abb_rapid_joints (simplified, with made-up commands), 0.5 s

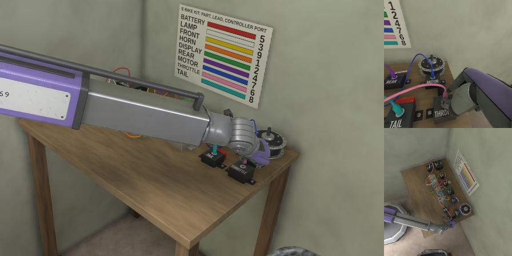R joints 29 75 247 44 -47 -18, 811 -268 72, 18 52 -84, 93 -37 -3, 0, tips 15 39 122, 16 61 122, 7 33 70, -8 28 64, -17 31 56. Torso joints 697. Base. Camera 37 -824 663, 61 63 -48, 75 -66 9
MoveAbsJ [29.1,75.5,246.8,44.1,-47.4,-18.3], v10, fine, tool0;
g_MoveTo 0.0;
Set_thumb [14.9,38.6,121.9];
Set_index [15.9,61.1,122.0];
Set_middle [7.0,32.8,70.0];
Set_ring [-7.6,28.2,64.3];
Set_little [-16.6,30.6,56.2];
Set_torso [697.1];
Set_base [0.0,0.0,0.0];

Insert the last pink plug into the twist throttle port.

MoveAbsJ [28.9,74.7,248.6,44.5,-46.6,-18.9], v20, fine, tool0;
Set_thumb [17.8,54.4,115.0];
Set_index [17.9,49.7,119.0];
Set_middle [7.0,32.8,69.8];
Set_ring [-8.0,28.4,63.5];
Set_little [-16.1,30.6,56.9];
Set_base [0.0,0.1,0.0];
